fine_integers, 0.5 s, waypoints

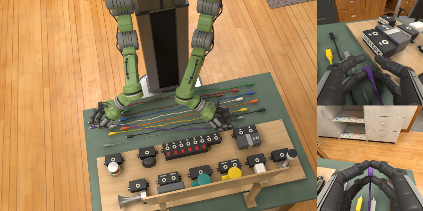R 449 -419 96, 14 -80 -59, -98 -18 0, 0, tips 18 -7 146, 18 6 147, -18 8 147, -18 -7 147. L 553 181 28, 50 72 -48, 84 -53 8, 15, tips 18 15 146, 18 -16 147, -18 -15 146, -18 16 147. Base. Camera 1219 -164 1496, -49 3 -87, 19 98 -8
44885,-41896,9622,18200,-15235,9313,0,1842,-655,14557,1842,639,14661,-1842,787,14673,-1842,-702,14687,55338,18130,2799,-20628,-12033,-12809,1529,1842,1549,14620,1842,-1579,14676,-1842,-1462,14594,-1842,1578,14660,0,0,0

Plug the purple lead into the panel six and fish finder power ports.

44978,-41940,9557,18205,-15232,9301,0,1842,-422,14450,1842,292,14487,-1842,217,14421,-1842,-142,14380,54391,17146,2576,-18406,-12484,-11904,1556,1842,1545,14622,1842,-1573,14680,-1842,-1601,14675,-1842,1567,14662,-22,1,-2
